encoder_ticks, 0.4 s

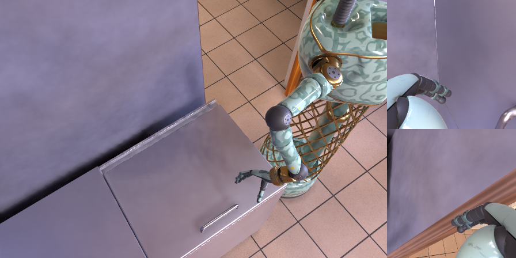R joints 162 -8 72 36 -51 -105 44, 329 13 1452, 0 0 -100, 100 0 0, 81, tips 13 -10 103, 18 89 104, 3 90 105. L joints 110 49 -53 106 -59 84 -44, 251 502 995, 40 63 -67, -79 60 9, 81, tips 13 10 103, 18 -89 104, 4 -90 105. Torso joints 831. Camera 288 858 2104, 16 -45 -88, -97 -21 -8
3895,1955,2862,2462,1470,854,2551,81,13,-10,103,18,89,104,3,90,105,3305,2604,1446,3257,1378,3000,1548,81,13,10,103,18,-89,104,4,-90,105,831

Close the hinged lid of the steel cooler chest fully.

done
